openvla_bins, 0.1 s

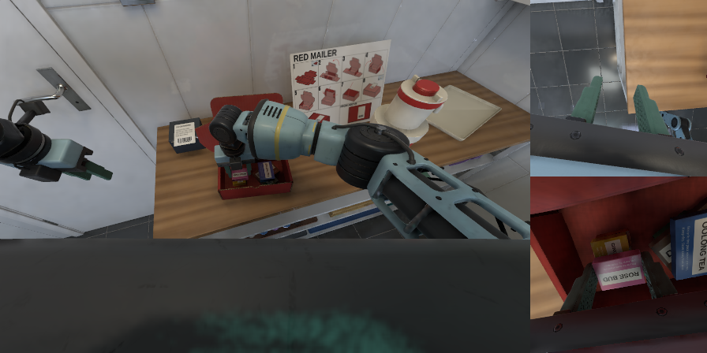R -87 -14 602, 1 53 85, 99 -13 7, 53. L -404 -4 421, 0 35 94, 100 -1 0, 40. Base. Head 0 57. Camera 555, 0 -54 -84

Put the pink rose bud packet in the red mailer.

128 129 129 128 128 128 110 128 128 128 128 128 128 93 128 128 128 128 128
